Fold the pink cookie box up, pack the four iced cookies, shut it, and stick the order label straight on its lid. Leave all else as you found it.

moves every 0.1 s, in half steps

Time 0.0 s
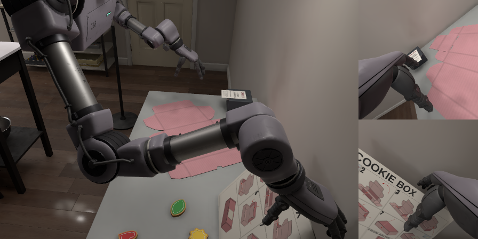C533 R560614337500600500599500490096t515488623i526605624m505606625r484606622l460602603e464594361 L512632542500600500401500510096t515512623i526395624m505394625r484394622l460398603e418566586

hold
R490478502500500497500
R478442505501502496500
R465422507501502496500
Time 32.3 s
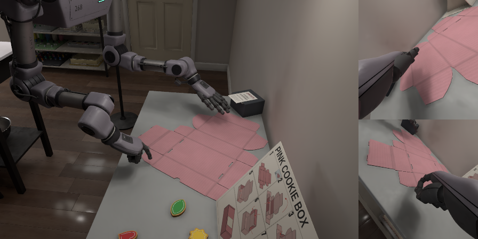C533 R461665434500600500597500524000t532578594i526610621m505540564r489538559l473536555e370610467 L531664517510599491416513553027t556396574i530360602m505348604r480356598l456380587e429613553

Rt514508497i501513493m500504534r501498518l500498506 Ll500498498
Rt520515492i503524484m500545561r499522553l499506531
Rt519520485i503524482m500605538r494577555l492544549
Rt511517483i502516487m500608501r491608517l483582526
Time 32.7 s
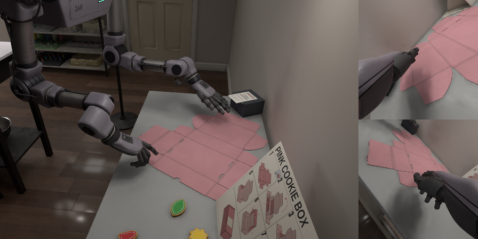C533 R461665434500600500597500524002t554592588i529633607m505584628r488559614l472543589e370610467 L531664517510599491416513553028t555396574i530360601m505346602r480355597l456378585e429613553

Rt499512488i501509491l484575501
Rt499505494i501505495r496537478l490544481
Rt499503497m500505494r499509491l497513489
R504502498500498500500l499505494 L499502502
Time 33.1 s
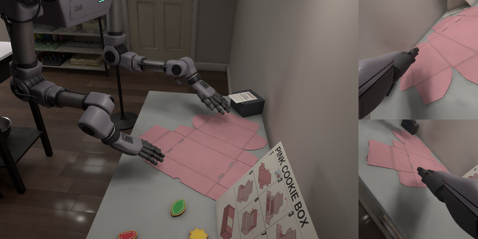C533 R461665434500600500597500524029t556604575i530643597m505653602r480644599l456620587e370610467 L531664517510599491416513553028t555396574i530360601m505346602r480355597l456378585e429613553

R524510484503486497500t499501499m500501499r500501498 L489508504498502499500
R546516468505474494500t501500500 L479516506500504497500
R555518457505468494500t500500501 L474518506500504497500
R558520457505468494500 L474518509498504496500
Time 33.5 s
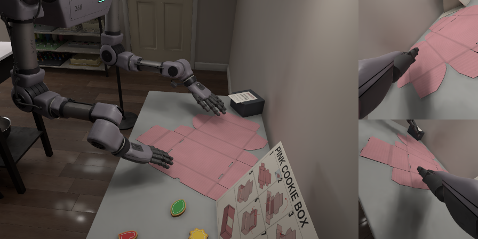C533 R471669427503600503590496542030t556604574i530643597m505654602r480644598l456622585e378612454 L526667518511599490418515555028t555396574i530360601m505346602r480355597l456378585e425613554

R561520457507468492500 L471520512497504497500
R563518454505468491500 L468522512498506499500
R568516448505468491500 L464522514500506497500
R571514448505470491500 L463522516498504496500
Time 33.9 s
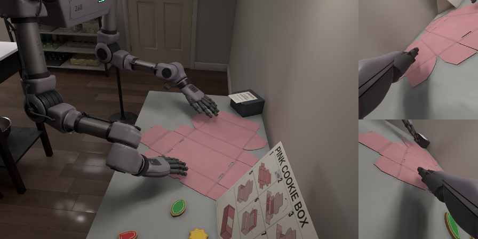C533 R484673418507599508579489561030t556604575i530643597m505654602r480644597l456622585e396611437 L520671520513599489420517557028t555396574i530360601m505346602r480355597l456378585e419612558

R570514446505470491500 L463520516498504496500
R568512448505470491500 L463518516498504496500
R555508457505478491500 L473514513498502496500
R538506472505484491500 L477512512500502497500
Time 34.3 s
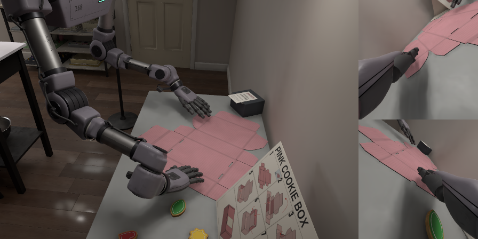C533 R500675407512598515562480576030t556604575i530643597m505654602r480644597l456622585e420603424 L512675524516598487422521559028t555396574i530360601m505346602r480355597l456378585e412610562

R516504487503492497500 L488506505
hold
R500502500500500500500
hold
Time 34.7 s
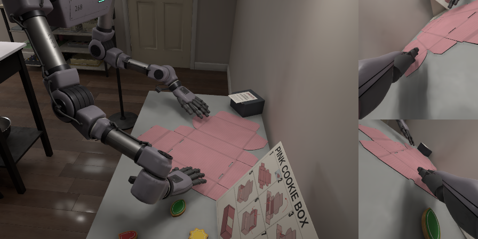C533 R501676406513598517560479577030t556604575i530643597m505654602r480644597l456622585e425600422 L511676524517598487422521560028t555396574i530360601m505346602r480355597l456378585e411610563

hold
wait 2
L498500499
R497500500
hold
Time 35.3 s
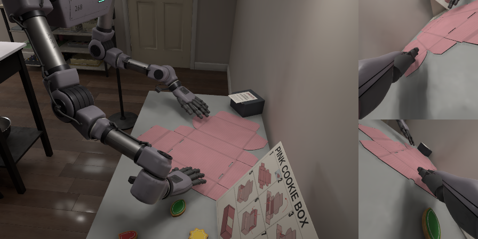C533 R501676406513598516560479577030t556604575i530643597m505654602r480644597l456622585e425600422 L511675524516598487422521560028t555396574i530360601m505346602r480355597l456378585e411610563

hold
hold
R500514500 L500516500
R500530500 L499532502
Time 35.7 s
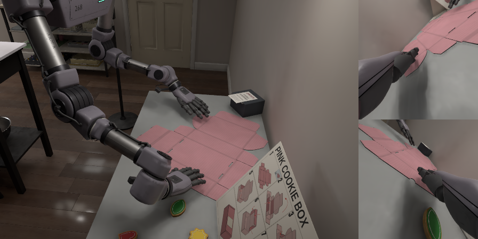C533 R500677406513598516560479577030t556604575i530643597m505654602r480644597l456622585e425600422 L511677524516598487422521560028t555396574i530360601m505346602r480355597l456378585e411610563

R501540498 L500540500
R503538500 L500538500
R501522498 L500522500
R497512500i500501499r500499502 Li500499498m500502502
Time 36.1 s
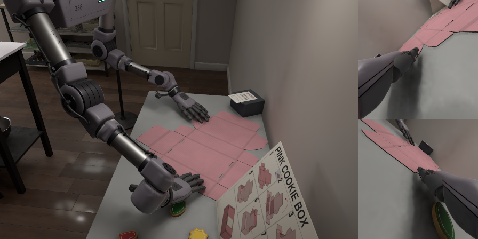C533 R501683406514597517560478577032t556604575i530645596m505656598r480645596l456622585e434593419 L512683524518597486423523559030t555396574i530357597m505345600r480355597l456378585e413610563

Rm500497504r500499502 L496510502
Rm500496505 Li500499498m500503504r500501501
R495506503i500499501 L493508502m500503504
R481506510i500498502m500495506 L478508510i500500499m500504505
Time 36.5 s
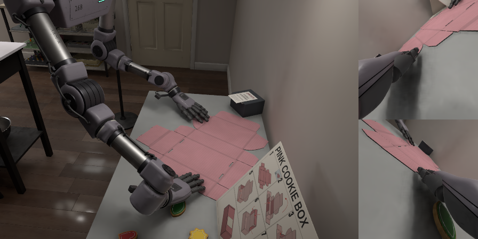C533 R501683406515597518560477577032t556604575i531645595m505657598r480646596l456622585e434594419 L511683524519597486423524559031t555396574i530356597m505344599r480354596l456378585e413610564

R462508520i500499501m500495506 L460508519i500500498r500502502
R448510527i500498502m500494507 L448508527i500501499
R444508528i500497503 L447508528i500500498m500505506r500502502
R445508527m500493508 L450510528i500500498
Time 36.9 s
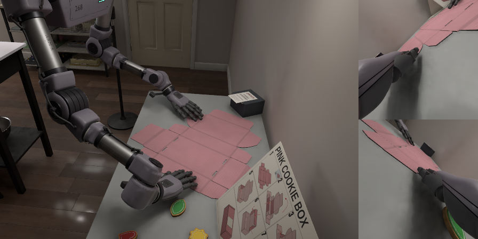C533 R493683410515597518560477576032t556604575i530645595m505656599r480646596l456622585e418603424 L504683528519597486423523559031t555396574i530356596m505344599r480355597l456378585e406608567

R447508525i500496503m500492509r500497503 L451510526i500499496m500506506r500502503
R447508525m500492509 L458508527503504505500
R445508527496500505500i500496503m500491509r500497503 L464508527i500498495m500507507
R447510528496502505500i499496504m500491509r500497503 L467508527503504505500i500500499
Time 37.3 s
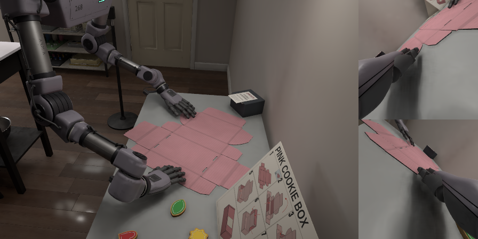C533 R484683415515597518561477576030t556604575i530643596m505655600r480645597l456622585e404608428 L496683533518597486424523560031t555396574i531355593m505344599r480354596l456378585e400605572

R448510527i500497504m500491510 L467508527503504505500i500503505m500506507r500502503
R447510528496500505500i500498503m500491509r500497503 L467508530503504505500i499504507
R448510527i500497504m500491510 L468508528502504504500i500502504m500507508r500502502
R463510518r500497503 L476508519i500501502r500504504
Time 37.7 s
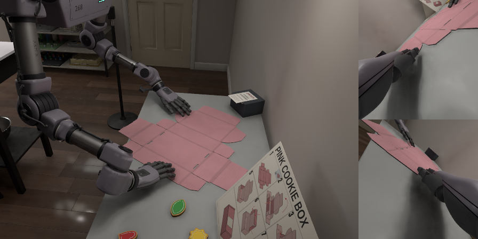C533 R475683420516597518562476575030t556604575i530642597m505654601r480644598l456622585e392610432 L491683538519597485426524563031t555396574i530356595m505344599r480354597l456378585e397602578

R479510509m500491510r500497504 L488508508502502507500i500502502m500507509
Ri499497504m500490510 L492508503i500502502m500508509r500503503
Ri499496505r500497503 Lm500509510r500502502
R486512504i500497504r500498502 Li500501502m500508508
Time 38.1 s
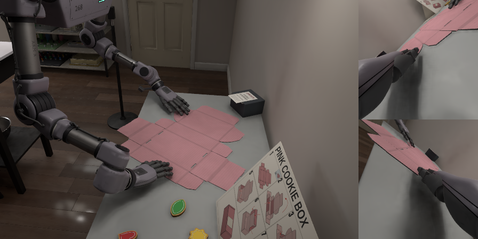C533 R474683421516597518562476575029t556604575i530642598m505654601r480644599l456622585e391610432 L490683538519597485426524563030t555396574i530357597m505346601r480356599l456378585e397601580

R471512512495500506500i500498502 L491510511505504507500i500501502m500508509
R456512520495502509500i500499502 L491510516505506507500r500501500
R447512528495502509500r500499501 L490512521503508508500i500500499m500508509r500501500
R448512527495502506500i500498502m500490510 L493512520503508508500i500500499m500507507r500500498
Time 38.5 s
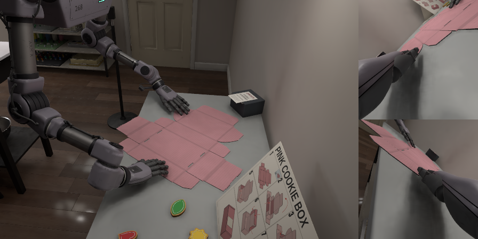C533 R469683424516597518564476573030t556604575i530643597m505654601r480644598l456622585e384610434 L490683540518597484429524566030t555396574i530357597m505346601r480356599l456378585e398601584

R447512528495502506500i499496505 L493510520505510507500i500501500m500506507r500499497
R447510528495502506500i500498501 L492510519505510507500i500501501m500507507r500499496
R448510530495502506500i500499501r500499501 L493510520503508508500i500502503m500509509r500498495
R450512528495502506500m500490511 L496510517503508508500i500501502r500498494
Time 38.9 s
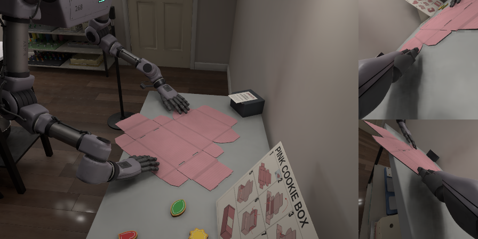C533 R460683429517597517567476570030t556604575i530643597m505654601r480644598l456622585e373609438 L490683544517597483433524570030t555396574i530356596m505345600r480355596l456378585e401600590

R451510529495502506500 L504508517505512507500r500499498
R453510531495504506500i500499501 L513508516503514505500m500510510r500501503
R454510535495506506500m500490511 L522510514503516505500i500502503m500510510r500503505
R458510537495506506500m500490510 L531510510506518505500m500510510
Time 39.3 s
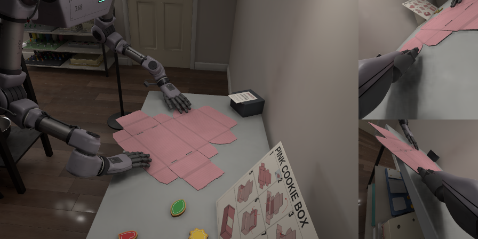C533 R452683435518597516571476566031t556604575i530644596m505655601r480645597l456622585e364607442 L494683546515597481440524576030t555396574i530356596m505346600r480355596l456378585e408600596

R458508537495506506500i500498502m500491510 L535508509506518505500r500501501
R460508534496506507500m500490510 L533508507506516505500i499505505m500510511r500499499
R472508523r500499502 L520510507506510505500i500502501m500511511r500500501
Ri500498502 L505510504i499504503r500500501
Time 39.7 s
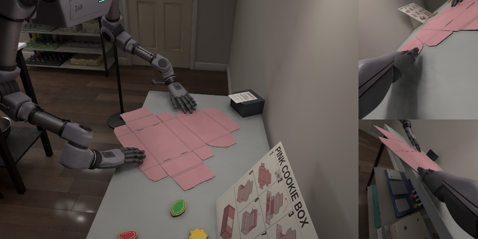C533 R446683441519597516575476562031t556604575i530644596m505655600r480645597l456622585e357605448 L500683547514597480449525582029t555396574i530357598m505347602r480355596l456378585e417601599

R489508504m500488512 Li500501501m500510510
Ri500498502m500487512 Li500502502
R488510505 L500510503506502508500i500500501
R482510518495500506500i500498502m500487512r500498502 L518510500508506507500i500501501
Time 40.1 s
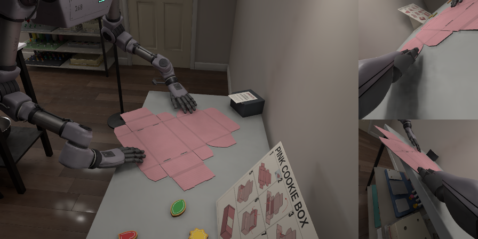C533 R446683441519597515575476562030t556604575i530643597m505654601r480645598l456622585e357605448 L501683547513597479450525583029t555396574i530357597m505347602r480355598l456378585e418601600

R476510532495504506500i500498503m500487513 L538510496506512505500
R473510538496506507500i500497503m500487513 L544510495506516505500
R475510539495506509500i500498502m500486513r500499501 L546510495508516507500
R475510539495506509500m500487513 L546510492508516507500
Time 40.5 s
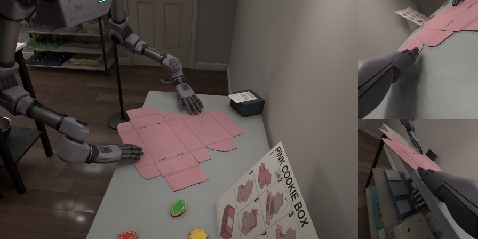C533 R443683446520597514578475557029t556604575i530643597m505653602r480644598l456622585e352603456 L509683546512597478458525587029t555396574i530357597m505347602r480355597l456378585e429604598

R477510539495504509500i500498502 L546510492509516505500
R483510535495504509500i500498503m500487513 L546510489509514505500
R490510531495504509500 L546510487508514507500
R492510530495504509500i500498502 L546510484509514505500m500510511
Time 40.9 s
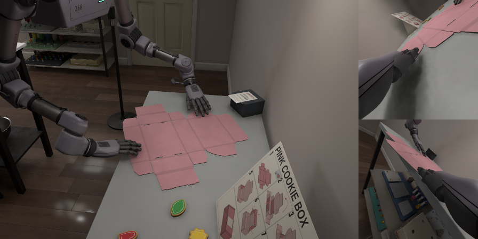C533 R440683454521597513582475552030t556604575i530643597m505654601r480644598l456622585e350601465 L520683543508597477470525592029t555396574i530357597m505346602r480355597l456378585e441606593

R494510529495504509500r500499500 L546510484509514505500
R494510529495506509500 L546510484509514505500
R497510529495506509500 L546510484509514505500m500511511
R498510527497504510500r500498502 L544510482510512503500
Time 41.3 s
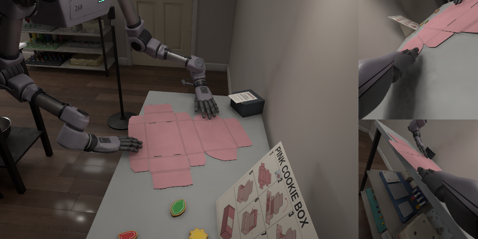C533 R441683459522597511585475547029t556604575i530643597m505654602r480644597l456622585e351600473 L530683539506597476481525595030t555396574i530357597m505346601r480355597l456378585e454607586

R501510527497504510500r500499502 L544510480510512503500i500501502
R499510526495504509500i500498503 L542510478509512505500
R499510526496504507500r500499502 L539510479509512505500m500510510
R497510519498502509500i500498502m500486513r500500501 L525510487i500501501
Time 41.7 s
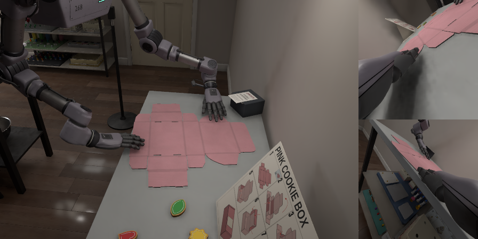C533 R442683464523597510587475542030t556604575i530643598m505654602r480644598l456622585e352599480 L540683535503597475491525596030t555396574i530357597m505346601r480355597l456378585e468605577

Rr500501500 Li500501502
Rr500501499 L497510500m500511510
Ri500499501r500497503 L497510500509498502500i499500500
Ri500499502r501496504 Li500502502
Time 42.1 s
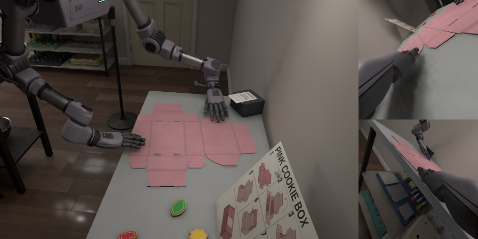C533 R443683465523597511588475541029t556604575i530642597m505653602r480644599l456622585e353599481 L541683534503597475492525597029t555396574i530357597m505347602r480355597l456378585e470604575

Rr500500499 Lm500511511
R492508501i500499501r500501497 L497508503i500500499m500510510
R490494502497498510500r500502497 L497494503i500500499
R492478503r500501497 L497476503m500511511
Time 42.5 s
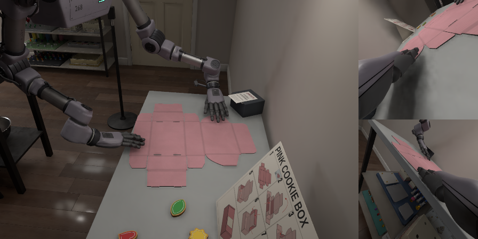C533 R442682465522597510588476542028t556604575i530642599m505651604r480643600l456622585e352598482 L541682534503597476492524597028t555396574i530357597m505349604r480355598l456378585e469605576

R493468502i500501499m500489510r500500499 L497468503
R497466500m500492507r500499500 L498462499m500507506
R498476499i500501499m500501500 L505452491506498500500m500494495
R501490498m500508493r500504495 L513444488508494499500m500491492
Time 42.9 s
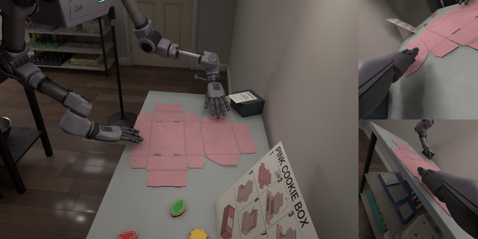C533 R441676465519598509588479542023t556604575i530643598m505640614r480640603l456622585e352597486 L541675534502598479491521597023t555396574i530357597m505358613r480355598l456378585e465606579

Rm500512489 L518446492507492501500m500491491
Rm500508492 L522450495507492501500m500495494
Rm500505495 L530454502509490502500
L537458506510486503500
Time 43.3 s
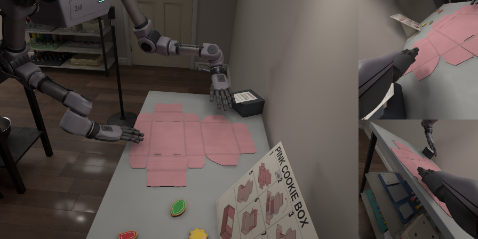C533 R441676465519598509588479543029t556604575i530643597m505652604r480641602l456622585e352597486 L545663533503599485485515598029t555396574i530357597m505348603r480355598l456378585e466605579

L553456511513482503500
Rm500502498 L567454518515480505500
L574452518515478505500
L569454517513478503500
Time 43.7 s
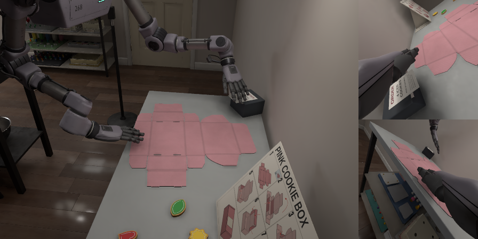C533 R441676465519598509588479543030t556604575i530643597m505654602r480642602l456622585e352597486 L559652537501600496469504595029t555396574i530357597m505347602r480355598l456378585e475602576

L543470511509486502500
hold
hold
hold
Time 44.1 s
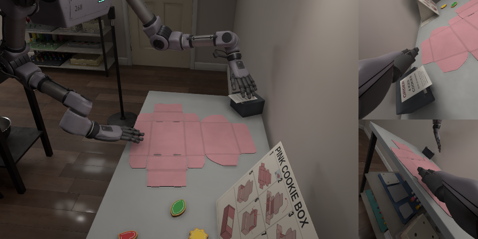C533 R441676465519598509588479543030t556604575i530643597m505654602r480642602l456622585e352597486 L565648538499600500463500593029t555396574i530357597m505347602r480355598l456378585e479600574

hold
Lt514509505i500501502
Lt529541521i499504504m500502501r500502501
Lt517580537i499508506m500511504r500504502l500499499
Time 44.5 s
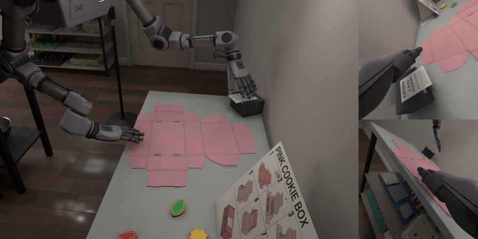C533 R441676465519598509588479543030t556604575i530643597m505654602r480642602l456622585e352597486 L565648538500600500463500593039t570408580i530359599m505348602r480356598l456378585e479600574

Lt475608537m500516503r501509503l499498497
Lt439601515i499506503m500515500r501509502l499497496
Lt446564497m500508499
Lt466531488r500502500l500499499
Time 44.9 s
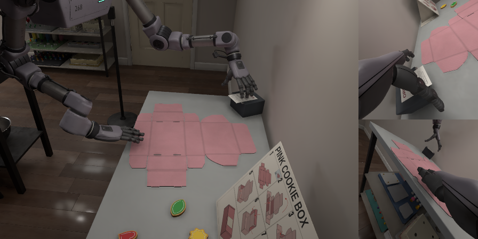C533 R441676465519598509588479543030t556604575i530643597m505654602r480642602l456622585e352597486 L565648538500600500463500593096t530526614i529367604m505366605r481367601l455375582e479600574

Lt485512492
hold
L508500499t497502499i500503503m500503503r500503503l500502503
L530500496
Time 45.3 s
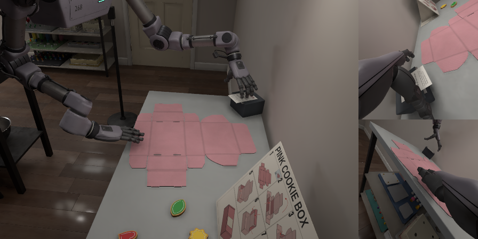C533 R441676465519598509588479543030t556604575i530643597m505654602r480642602l456622585e352597486 L565648538500600500463500593096t515537607i529368605m505367606r481367602l455375582e480600573

L546500495
L553498493
L544500495
L522500495
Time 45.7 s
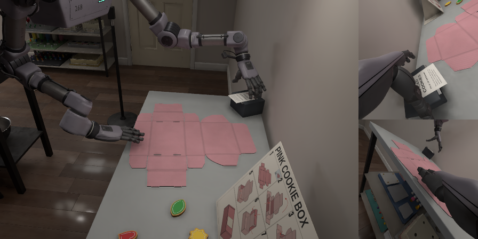C533 R442676465519598509588479543030t556604575i530643597m505654602r480642602l456622585e352597486 L576648537499600500463500593096t515537608i529371607m505369608r481370604l455377584e490594567

hold
hold
L499500502
L499508502
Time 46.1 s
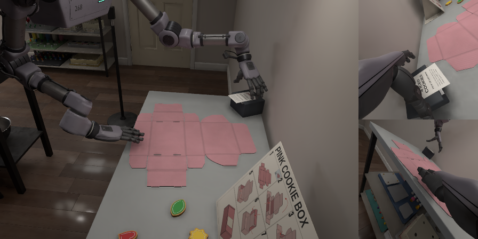C533 R441676465519598509588479543030t556604575i530643597m505654602r480642602l456622585e352597486 L576648537500600500463500593096t515537607i529371607m505369608r481370604l455377584e490593567

L500532500
L500552500
L500556500
L500550500
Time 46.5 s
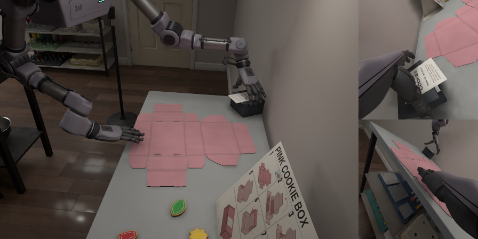C533 R441676465519598509588479543030t556604575i530643597m505654602r480642602l456622585e352597486 L576656537499600500463500593096t515537607i529371607m505369608r481370604l455377584e492592564

L500526497
L500506500
hold
Lt500500499i500501501m500502501r500501501l500501502
R500500500 Li500504504m500505504r500504504l501504505
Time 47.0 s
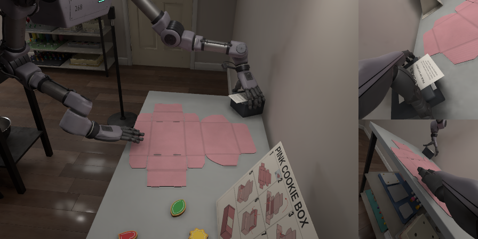C533 R441676465519598509588479543030t556604575i530643597m505654602r480642602l456622585e352597486 L576661537500600500463500593096t515538607i529371607m505370609r481370605l456377585e493592563

Li499507506m500509507r501508507l502507508
Li499510508m500510508r501510508l502509509
Li499511508m500511508r501511508l502510509
Li499504504m500511508r501511508l502510508
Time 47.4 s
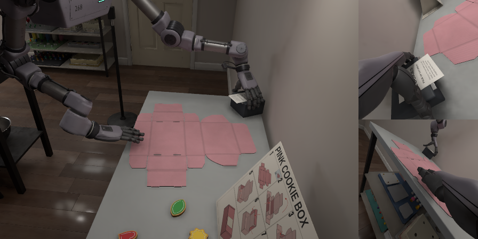C533 R441676465519598509588479543030t556604575i530643597m505654602r480642602l456622585e352597486 L576661537500600500463500593096t516537607i528378614m505379616r482379612l457385594e493592563

Li500498498m500511507r501511507l500499499
Lt499496503i500503501m500499498r500503502l500499500
Lt499494504i500505502
Lt499493505i500506503m500498497
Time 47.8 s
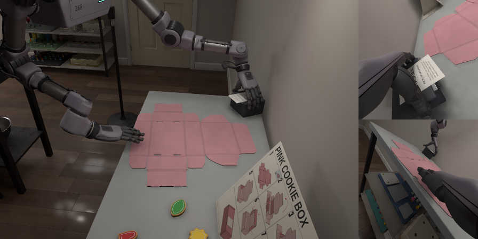C533 R441676465519598509588479543030t556604575i530643597m505654602r480642602l456622585e352597486 L576661537500600500463500593096t516537607i527381616m505384619r483385617l458387596e493592563

Lt499495504i500504502
Ll501504503
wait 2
L489506507500510500500
L481506510500520500500
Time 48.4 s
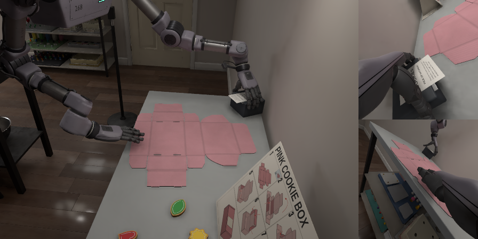C533 R442676465519598509588479543030t556604575i530643597m505654602r480642602l456622585e352597486 L576660537501600500466501594096t516536609i527382616m505384619r483386617l459390598e492592564

L475506513500524503500
L474508515502526504500t499497501i500505503r500502501
L472508518503528503500t500499500i500507504m500501501l499499499
L469510521503528503500i500510505m500503501l499498499
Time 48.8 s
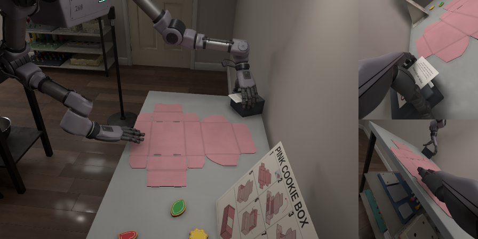C533 R442676465519598509588479543030t556604575i530643597m505654602r480642602l456622585e352597486 L573660538501600499483501599096t515533610i527382616m505381618r483384617l459392599e494590565

L471508522503528503500t500496503i499507504m500508504l501504503
L472508526503528503500t500495504i500507504
L472508526503526503500t500495503m500511504
L475510523502518504500t500496502i500503501
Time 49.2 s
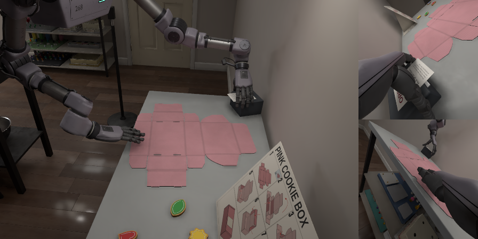C533 R442676465519598509588479543030t556604575i530643597m505654602r480642602l456622585e352597486 L570660540501600499501501600096t515529613i527389621m505378618r483383616l459392600e496589565

Lt500496502m500512503
L486510517503504503500i500503501
Lr500506502
hold
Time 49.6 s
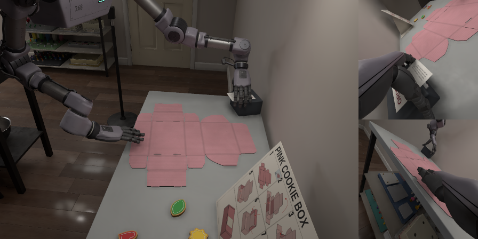C533 R442676465519598509588479543030t556604575i530643597m505654602r480642602l456622585e352597486 L569660540501600499505501600096t514528613i526390621m505379619r483383616l459392600e496588565

L496502505500500500500m500510503
Lr500505502
Lt501493504i500503501m500511504r500504501l501504503
Lt501492505m500511504l501505503
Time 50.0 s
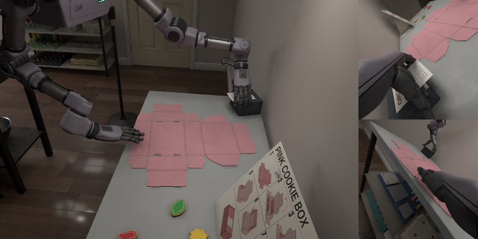C533 R442676465519598509588479543030t556604575i530643597m505654602r480642602l456622585e352597486 L569660540501600498505502600096t515529613i526391621m505380619r483384616l459393600e496588565

Lt501491505i500503502m500512504
L497504510502498501500t500492503i500504502m500513504
L497510519505492504500t499492503i500507503m500514504r500501501l500502501
L494514526t499490504i499509503m500516505
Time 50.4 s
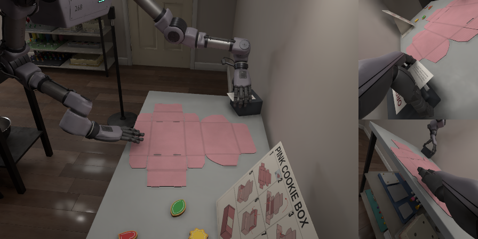C533 R441676465519598509588479543030t556604575i530643597m505654602r480642602l456622585e352597486 L568660539500600498503502600096t515518619i526394623m505383621r483386617l459394601e496588565

L488514529506504502500i500508503
Lr500503501
L499500504500496500500l500501501
hold
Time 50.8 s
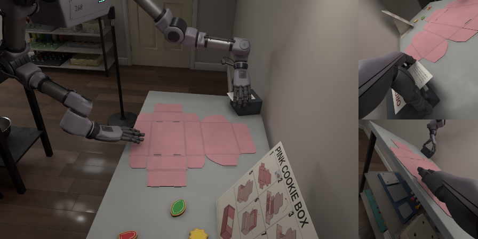C533 R442676465519598509588479543030t556604575i530643597m505654602r480642602l456622585e352597486 L568660540500600497504503600096t514516620i526395624m505385622r483386617l459394600e495589566

L502502504t501493503i500506502m500513503r500501500l500502502
Lt502491504i500504502l501503502
Lm500511503
L502506510503496500500t502490504r500499500
